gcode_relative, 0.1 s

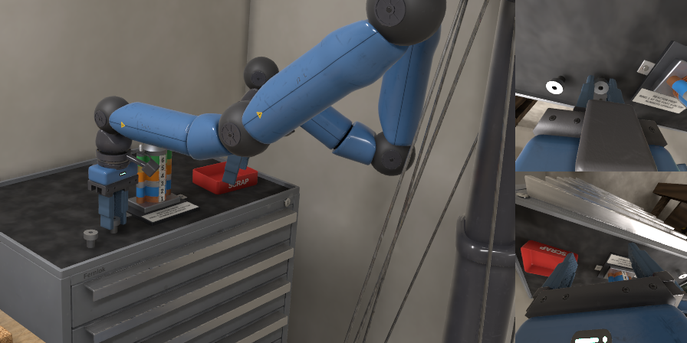R 414 -200 98, 19 1 -98, 0 100 1, 94. L 620 -6 27, 0 0 -100, -38 -92 0, 26. Base. Camera 46 1407 705, 18 -92 -35, -97 -22 6

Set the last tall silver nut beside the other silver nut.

T1 G91 G1 X0.3 Y-0.2 Z3.9 A0.0 B-0.8 C0.0 S94.0
T2 G91 G1 X-0.3 Y0.2 Z0.2 A0.0 B0.0 C0.0 S15.8
